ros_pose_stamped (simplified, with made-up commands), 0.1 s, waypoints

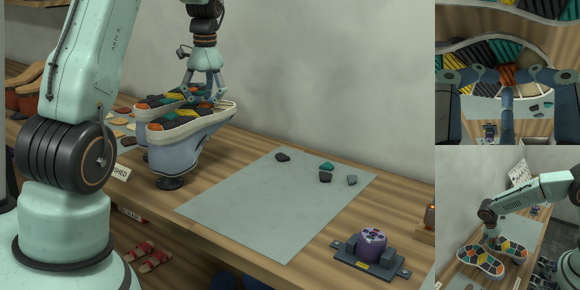R 432 184 179, 0 0 -100, 91 -42 0, 23, tips 0 -20 133, 17 10 133, -16 9 133. Base. Camera -301 -620 542, 63 66 -41, 72 -70 0
pose: {position: {x: 0.4322, y: 0.1843, z: 0.1787}, orientation: {x: -0.844, y: -0.536, z: 0.000, w: 0.002}}
gripper: {position: 0.0227}
thumb: {thumb_x: 0.0000, thumb_y: -0.0202, thumb_z: 0.1329}
index: {index_x: 0.0166, index_y: 0.0096, index_z: 0.1329}
middle: {middle_x: -0.0162, middle_y: 0.0092, middle_z: 0.1330}
base: {forward: 0.0000, left: 0.0000, turn_left: 0.000}

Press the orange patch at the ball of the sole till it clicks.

pose: {position: {x: 0.4322, y: 0.1843, z: 0.1786}, orientation: {x: -0.848, y: -0.530, z: 0.000, w: 0.001}}
gripper: {position: 0.0172}
thumb: {thumb_x: 0.0000, thumb_y: -0.0187, thumb_z: 0.1327}
index: {index_x: 0.0131, index_y: 0.0074, index_z: 0.1329}
middle: {middle_x: -0.0125, middle_y: 0.0072, middle_z: 0.1330}
base: {forward: -0.0002, left: 0.0002, turn_left: 0.000}
